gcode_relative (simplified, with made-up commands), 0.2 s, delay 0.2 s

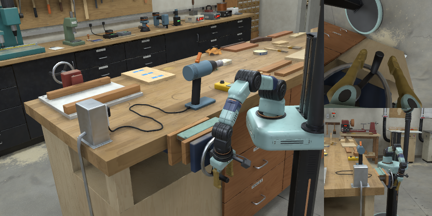R 270 227 759, -5 -26 -96, 69 69 -23, 55. Camera 368 1187 1425, 10 -92 -37, -99 -8 -7

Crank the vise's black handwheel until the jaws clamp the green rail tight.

G91 G1 X0.0 Y5.5 Z16.4 A0.0 B0.0 C0.0 S58.1
